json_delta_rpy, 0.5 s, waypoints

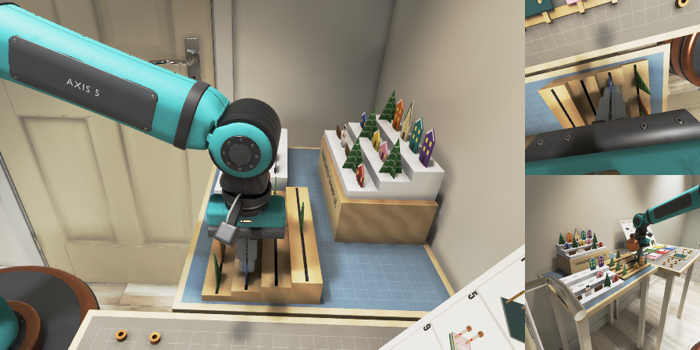R 694 133 59, 0 0 -100, -95 -30 0, 1. Camera 837 -243 475, -26 81 -53, 95 32 2

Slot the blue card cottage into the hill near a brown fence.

{"arm": {"position": {"x": -1.2, "y": 3.6, "z": 36.6}, "grip": 0.00}}
